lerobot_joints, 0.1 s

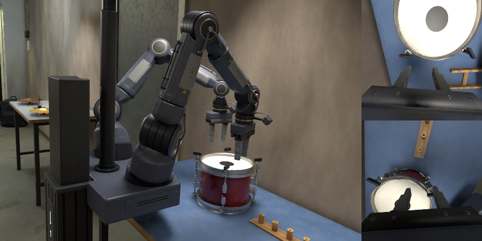R joints -37 20 -44 115 -9 50 71, 389 -244 241, -1 0 -100, -94 -34 1, 50. L joints -26 46 7 83 -25 64 -53, 479 -18 239, 0 0 -100, -99 14 0, 50. Torso joints 594. Base. Camera -455 -999 575, 58 79 -19, 81 -59 6
{"right_j1.pos": -37.0, "right_j2.pos": 19.6, "right_j3.pos": -43.8, "right_j4.pos": 114.6, "right_j5.pos": -8.6, "right_j6.pos": 49.8, "right_j7.pos": 70.8, "right_grip.pos": 45, "left_j1.pos": -25.9, "left_j2.pos": 46.4, "left_j3.pos": 7.4, "left_j4.pos": 83.3, "left_j5.pos": -25.0, "left_j6.pos": 63.9, "left_j7.pos": -52.7, "left_grip.pos": 45, "t1.pos": 593.9, "forward.pos": 0.0, "left.pos": 0.0, "turn_left.pos": 0.0}

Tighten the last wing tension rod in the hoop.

{"right_j1.pos": -30.2, "right_j2.pos": 20.1, "right_j3.pos": -37.1, "right_j4.pos": 111.7, "right_j5.pos": -10.4, "right_j6.pos": 50.6, "right_j7.pos": 47.1, "right_grip.pos": 45, "left_j1.pos": -29.9, "left_j2.pos": 44.0, "left_j3.pos": 1.9, "left_j4.pos": 87.1, "left_j5.pos": -21.2, "left_j6.pos": 61.8, "left_j7.pos": -30.7, "left_grip.pos": 45, "t1.pos": 593.9, "forward.pos": 0.1, "left.pos": 0.1, "turn_left.pos": 0.0}
